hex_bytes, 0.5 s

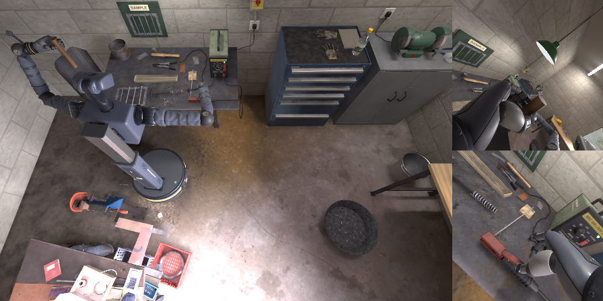R -212 1384 1121, 0 100 0, -21 0 98, 41, tips 25 27 127, 23 107 124, 5 60 115, -11 46 105, -18 36 83. L -967 860 1050, 92 0 -40, -40 0 -92, 21, tips 15 -28 124, 21 -65 125, 4 -65 125, -13 -64 122, -27 -61 109. Base. Camera 2280, -1 91 41, 100 1 0

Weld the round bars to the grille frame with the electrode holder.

8008008008008008000007BE73F7D280080080080390480D7FA9888227C7A6C81F800800800800800800EEF800800800800800800800800800800800800800800800800800800
